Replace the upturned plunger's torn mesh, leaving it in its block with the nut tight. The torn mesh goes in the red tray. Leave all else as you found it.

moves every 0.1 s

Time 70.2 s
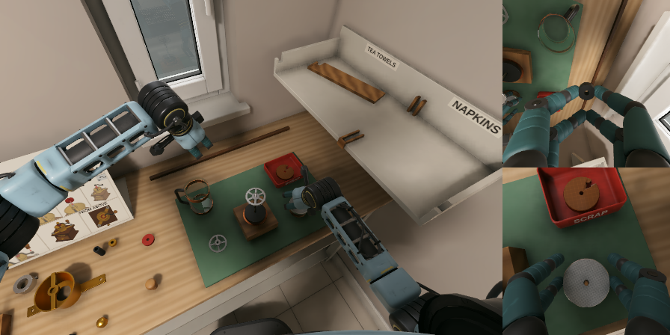C553 R538674347493590543599500516059t519462631i519537631m481540631r481459631e570615252 L462619360507591541436472572015t519516631i519485631m481494628r481506628e406575281

Rt500498500m500498500r500502500 Li503519492
Li503519492
Rm500497500r500503500 Li503519492
R500497499 Lt499489496i503519492
R500492499 Li503519492
R500486499r500504500 Li503519492
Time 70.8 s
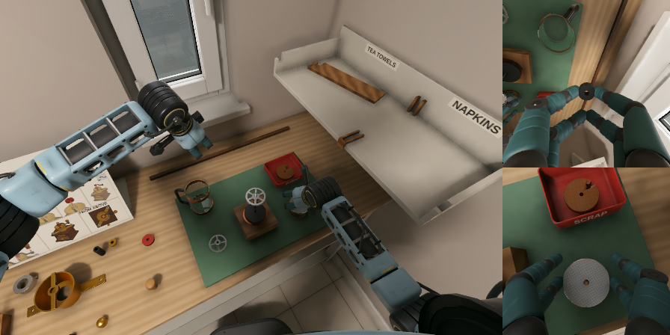C553 R538672347493590543599500516061t519461631i519539631m481540631r481460631e570615252 L462619360507591541436472572015t518516631i519485631m481494628r481506628e406575281

R499478498m500496500 Li503519492
R497471497501499500500e506498501 Li503519492
R493465494501497500500r500504500 Li503519492
R488459490500495500500 Li503519492
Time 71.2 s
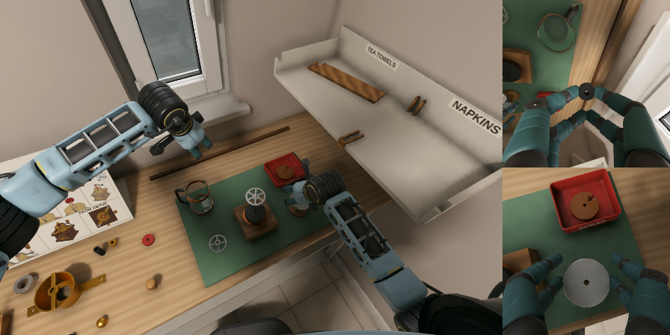C553 R536663346493590543598500517061t519461631i519539631m481540631r481460631e572615252 L462619360507591541436472572015t518516631i519485631m481494628r481506628e406575281

R482452486500493500500m500495500r500505500 Li503519492
R477446483500492500500 Li503519492
R474441482500491500500 Lt501489496i503519492
R471441482500490500500e496500514 Li503519492
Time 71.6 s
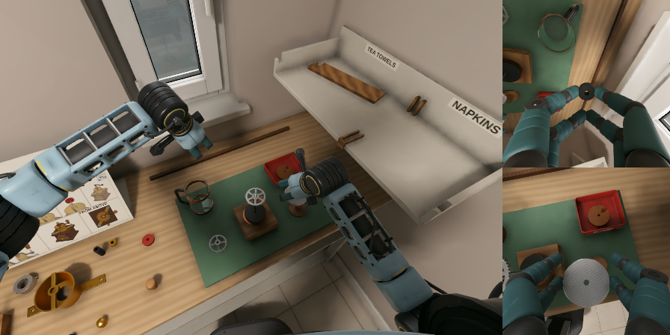C553 R530648341489590543597499525062t519461631i519539631m481540631r481460631e572614252 L462619360507591541436472572015t518516631i519485631m481494628r481506628e406575281

R466443482500489501500m500495499e492499520 Li502519492
R459452484500487500500m500494499r500506499 Li502519492
R449467488499486501500 Li502519492
R445484492499485500500 Li502519492
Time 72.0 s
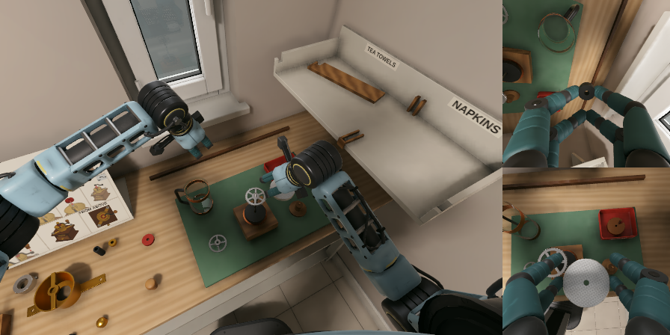C553 R515631336483590541592500540062t519461631i519539631m481540631r481460631e569614259 L462618360507591541436472572015t519516631i519485631m481494628r481506628e406575281

R446498496500486501500m500494500 Li502519492
R455506499500489501500r500506500 Li502519492
R468508500500492501500 Li502519492
R481506500500495500500 Li502519491
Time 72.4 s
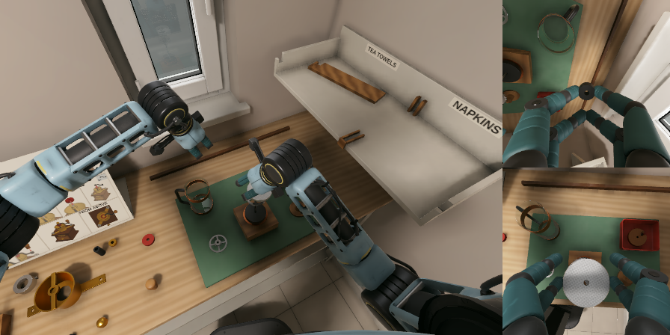C553 R501632336478590538586500550062t519461631i519539631m481540631r481460631e561614263 L462619360507591541436472572015t519516631i519485631m481494628r481506628e407575281

R491503499r500507500 Li502519491
Rm500493500 Li503519492
R499500499 Li503519492
Li503518492
Li503518492
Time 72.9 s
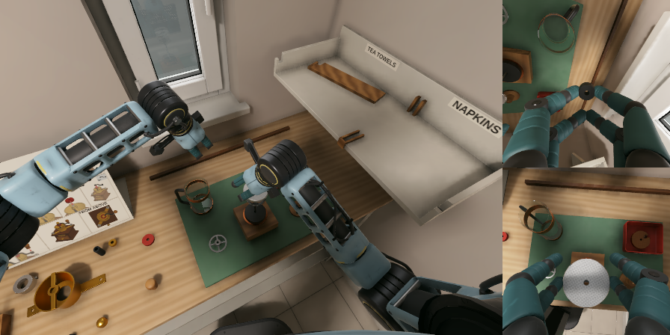C553 R499633336477590538586500552062t519461631i519539631m481540631r481460631e560614264 L462618360507591541436472572015t519516631i519485631m481494628r481506628e406575281

Li503519492
Li503519492
Rm500492500r500508500 Li503519492
R501500499 Li503519492
Li503519492
Li503519492
Li503519492
Li503519492
Li503519492
Li503519492
R501501499r500509500 Li503519492
R501503499m500491500 Li503519492
R501505499 Li503519492
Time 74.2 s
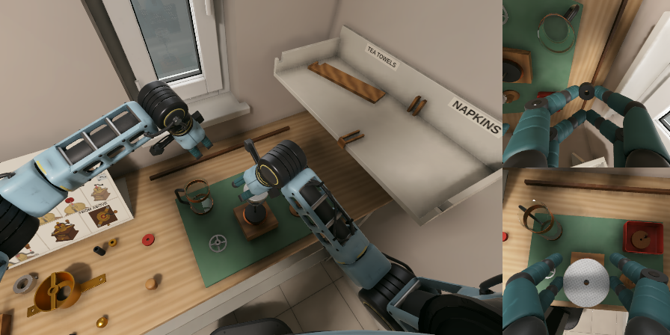C553 R499634336477590538586500552062t519461631i519539631m481540631r481461631e560614264 L462618360507591541436472572015t519516631i519485631m481494628r481506628e406575281

R500506499 Li503519492
R500507499 Li503519492
R500506499 Li503519492
R500506499 Li503519492
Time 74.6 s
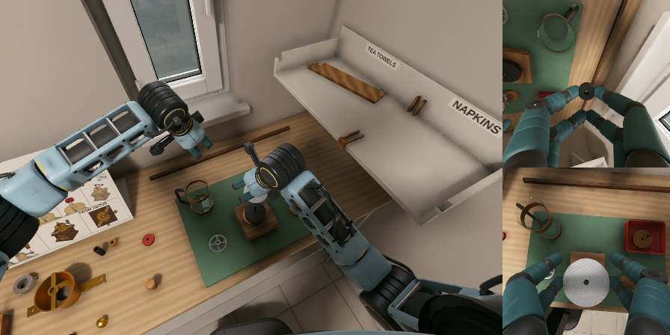C553 R499636336477590538586500552062t519461631i519539631m481539631r481460631e560614263 L462618360507591541436472572015t519516631i519485631m481494628r481506628e406575281

R501506499 Li503519492
R501506499m500491499 Li503519492
R501506499 Li503519492
R500506499r500510499 Li503519492
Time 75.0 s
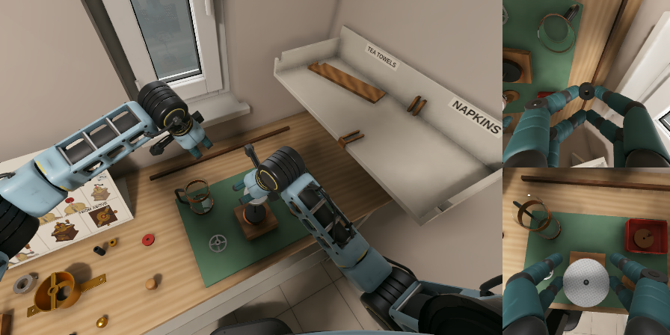C553 R499638336477590538586500552062t519461631i519539631m481539631r481460631e561614262 L462618360507591541436472572015t519516631i519485631m481494628r481506628e406575281

R500506499m500491499 Li503519492
R500506499 Li503519492
R500506499 Li503519492
R500506499 Li503519492
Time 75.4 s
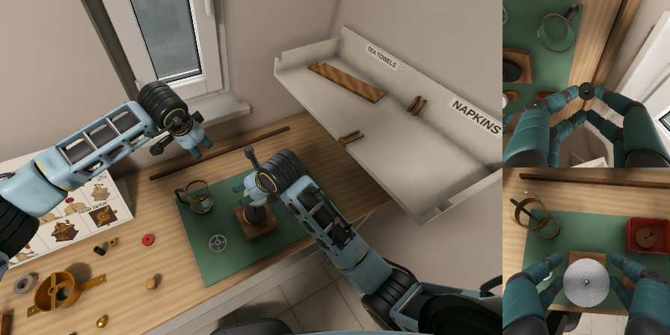C553 R499640336477590538586500552062t519461631i519539631m481540631r481461631e561615262 L462618360507591541436472572015t519516631i519485631m481494628r481506628e406575281

R500506498m500490499 Li503519492
Li503519492
R501502499 Li503519492
Li503519492
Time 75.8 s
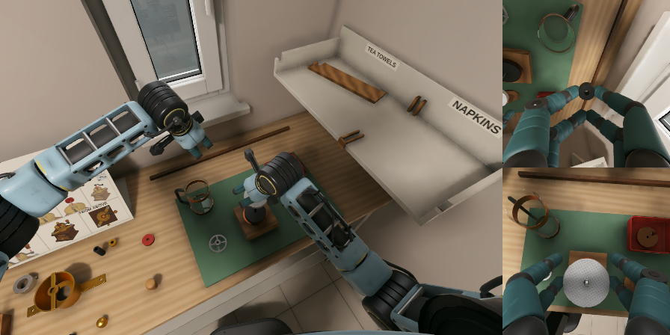C553 R499642336477590538586500552062t519461631i519539631m481539631r481461631e561615261 L462618360507591541436472572015t519516631i519485631m481494628r481506628e406575281

Li503519492
Rm500490499 Li503519492
Li503519492
Rt500490500i500510500m500501501r500499500 Li503519492
Rm500503501r500497500 Li503519492
Ri500509500m500505501r500496500 Li503519492
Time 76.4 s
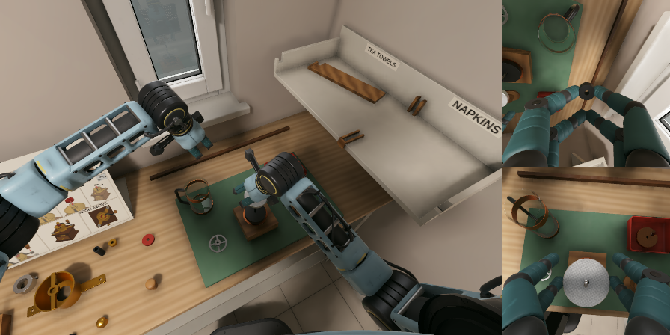C553 R499642336477590538586500552074t519454631i519545631m481541632r481459631e561615261 L462618360507591541436472572015t519516631i519485631m481494628r481506628e406575281

Rm500505500r500495500 Li503519492
Rm500506499r500493500 Li503519492
Rm500505499r500494500 Li503519492
R500497499m500504499 Li503519492
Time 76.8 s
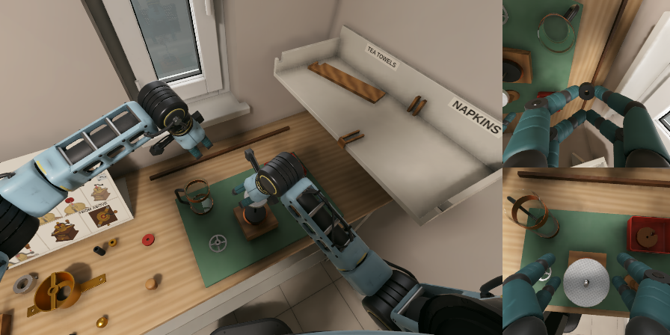C553 R499642336477590538586500552081t519451631i519549631m481546632r481454631e561615261 L462618360507591541436472572015t519516631i519485631m481494628r481506628e406575281

R500493498 Li503519492
R500484498e500498507 Li503519492
R499473497m500501500r500499500e498497511 Li503519492
R496462494500499500500t500511500i500490500m500489500r500510500 Li503519492
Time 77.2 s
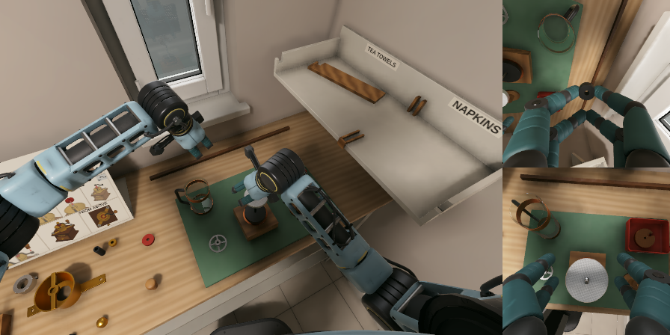C553 R499638336477590538586500552081t519451631i519549631m481549631r481452631e561614263 L462618360507591541436472572015t519516631i519485631m481494628r481506628e406575281

R490453487t500512500i500488500m500487500r500511500 Li503519492
R481454479500498500500t500512500i500488500r500511500 Li503519492
R471465470500497500500t500512500i500488500m500488500r500511500 Li503519492
R465487467500497500500t500512500i500488500m500488500r500512500 Li503519492
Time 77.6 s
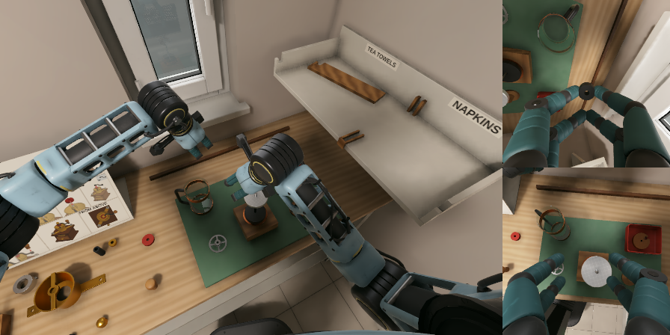C553 R494624331476590538585500553056t519465631i519537631m481536631r481463631e556614266 L462619360507591541436472572015t519516631i519485631m481494628r481506628e406575281

R465516469500497500500t500512500i500488500m500488500r500512500 Li503519492
R468539474t500512500i500488500m500488500r500512500e496505483 Li503519492
R471554478500498500500t500505500i500488500m500489500r500512500e501505481 Li503519492
R474559482500496501500t500506500i500494500m500495500r500506500 Li503519492
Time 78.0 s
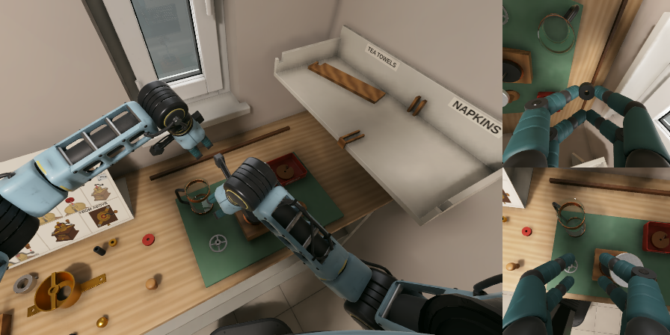C553 R484630323476590537583499555031t519478631i519525631m481524631r481474632e553615262 L462618360507591541436473572015t519516631i519485631m481494628r481506628e407575281

R476563485500491501500i500495500m500495500r500506500 Li503519492
R478564487500487501500t500505499i500495498m500496499r500505498 Li503519491
R479565489500484501500t500501500i500498500m500498500r500502500 Li503519491
R482562491500484501500r500501500 Li503519492
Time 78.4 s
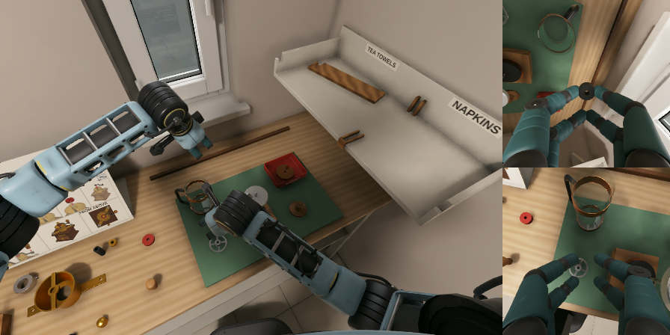C553 R475653318472590534576500565019t519483631i519517631m481518631r481482631e553616258 L462619360507591541436472572015t519516631i519485631m481494628r481506628e407575281

R485555493500486501500e499499506 Li503519492
R488544495500489501500 Li503518492
R492532497500492501500 Li503519492
R495520498 Li503519492
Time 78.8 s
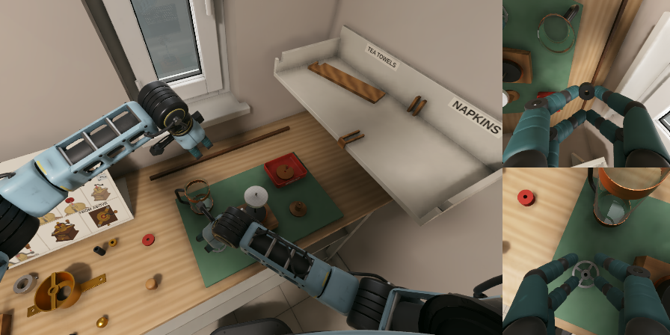C553 R470669316467590529566500575020t519482631i519518631m481518631r481482631e553616259 L462619360507591541436472572015t519516631i519485631m481494628r481506628e407575281

R498510498500497500500 Li503519492
Li503519492
Li503519492
R501500499 Li503519492
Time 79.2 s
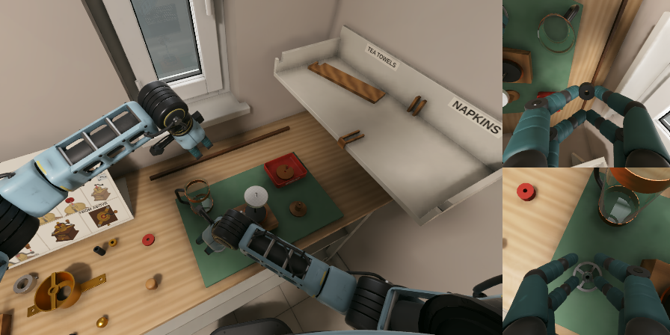C553 R469672316466590528564500577020t519482631i519518631m481518631r481482631e552615259 L462619360507591541436473572015t519516631i519485631m481494628r481506628e406575281

Li503519492
Li503519492
R501500500500499500500 Li503519492
R501502500500497500500 Li503519492
R501504500500494500500 Li503519492
R501506499500492500500 Li503519492
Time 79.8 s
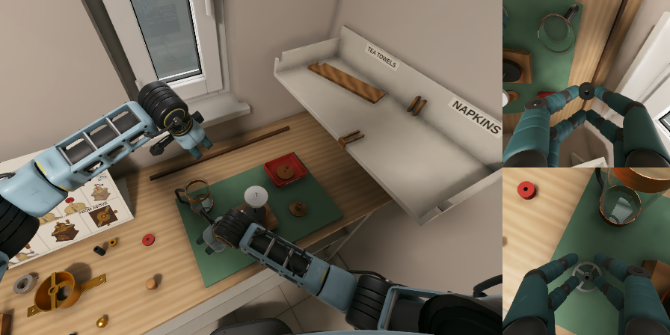C553 R469672316466590527562500578020t519482631i519518631m481518631r481482631e553615260 L462619360507591541436473572015t519516631i519485631m481494628r481506628e407575281

R501507499500491500500 Li503519492
R501508500500492500500 Li503519492
R501510499 Li503519492
R501512499 Li503519492
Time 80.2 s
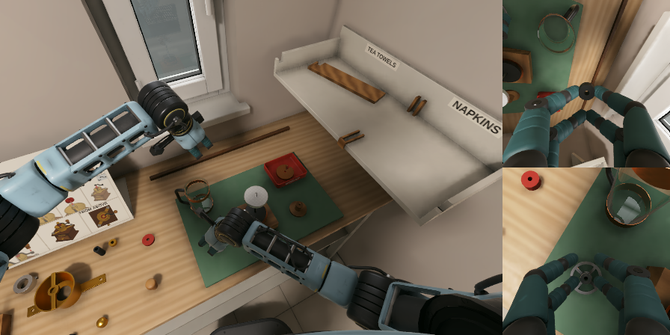C553 R469675316464590524555500584020t519482631i519518631m481518631r481482631e553615262 L462619360507591541436473572015t519516631i519485631m481494628r481506628e406575281

R500512499500499501500 Li503519492
R500512499 Li503519492
Li503519492
R501504499 Li503519492
